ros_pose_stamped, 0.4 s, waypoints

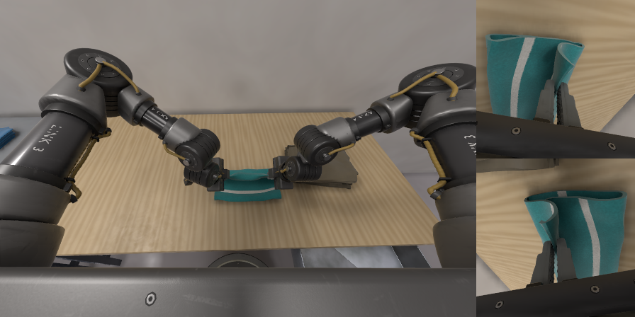R 465 -131 876, 44 22 -87, -89 -3 -46, 6. L 459 58 875, 46 -19 -87, 89 4 46, 6. Base. Head 0 52. Camera 125 0 1420, 62 0 -79, 0 -100 0
right_pose: {position: {x: 0.4646, y: -0.1308, z: 0.8758}, orientation: {x: -0.712, y: 0.655, z: -0.088, w: 0.239}}
right_gripper: {position: 0.0063}
left_pose: {position: {x: 0.4592, y: 0.0584, z: 0.8753}, orientation: {x: 0.688, y: 0.679, z: 0.097, w: 0.238}}
left_gripper: {position: 0.0062}
base: {forward: 0.0000, left: 0.0000, turn_left: 0.000}
head: {pan: 0.002, tilt: 0.907}

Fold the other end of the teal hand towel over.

right_pose: {position: {x: 0.4329, y: -0.1319, z: 0.8513}, orientation: {x: -0.709, y: 0.648, z: -0.108, w: 0.257}}
right_gripper: {position: 0.0076}
left_pose: {position: {x: 0.4274, y: 0.0572, z: 0.8506}, orientation: {x: 0.685, y: 0.671, z: 0.121, w: 0.257}}
left_gripper: {position: 0.0075}
